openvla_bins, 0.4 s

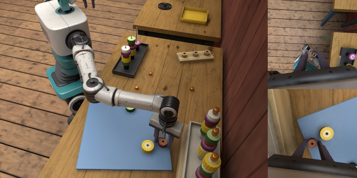R 129 238 925, 0 68 73, -88 -35 33, 51. L -292 -553 1376, 1 68 74, 100 6 -7, 40. Base. Camera 870, 0 -68 -73

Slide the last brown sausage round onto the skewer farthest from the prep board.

128 128 128 128 128 128 93 128 128 128 128 128 128 80 128 128 128
